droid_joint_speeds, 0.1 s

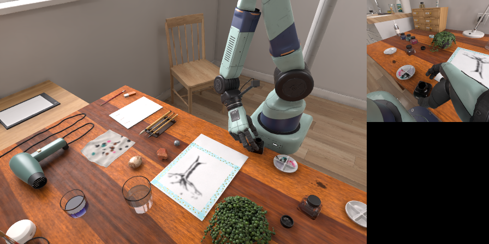R joints 68 26 5 145 52 54 -116, 186 -31 44, -20 59 -78, 95 33 0, 63, tips 15 8 125, 23 87 126, 6 85 125, -10 40 66, -22 39 60. Camera 776 118 601, -59 -49 -64, -62 79 -3

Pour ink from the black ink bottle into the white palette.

[0.02, 0.22, 0.04, 0.03, 0.15, -0.18, -0.23, 0.40, 0.000, 0.011, -0.009, 0.000, -0.011, -0.005, 0.000, -0.010, -0.005, 0.000, 0.000, 0.000, 0.000, 0.000, 0.000]
